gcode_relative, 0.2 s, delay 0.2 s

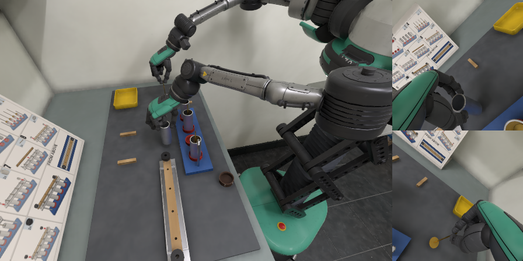R 605 -310 136, 1 0 -100, 100 0 1, 0, tips 15 38 124, 17 53 126, 7 43 72, -10 40 64, -22 39 58. L 625 -69 113, 1 0 -100, -99 16 -1, 29, tips 15 -24 124, 24 -68 126, 6 -67 126, -10 -40 60, -21 -39 54. Base. Camera 619 401 551, -15 -69 -71, -98 21 0

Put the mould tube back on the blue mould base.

T2 G91 G1 X-31.1 Y5.7 Z5.8 A0.0 B0.0 C0.0 S13.6
T2 M100 (ring) 0.1 -0.8 -1.4
T2 M100 (little) -0.4 -1.0 -1.0
